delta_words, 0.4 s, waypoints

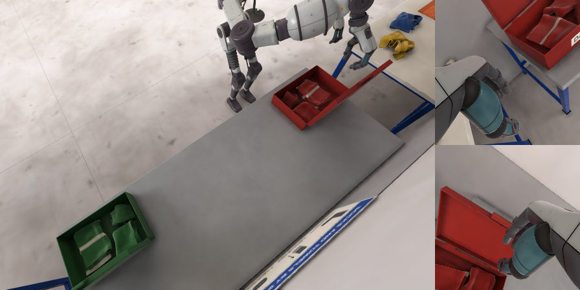R 561 735 754, -6 99 10, 58 11 -81, 30, tips 22 32 153, 30 83 155, 6 83 155. L 678 998 1244, -3 99 10, -40 -10 91, 55, tips 21 -20 153, 30 -96 154, 6 -96 154. Base. Camera 1988, -6 90 42, 100 7 0

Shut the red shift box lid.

R right 60 up 9 near 47 tipaway 2 tipleft 2 close 1t499500500i500500500m500500500 L right 0 open 1t500500500 B500500500
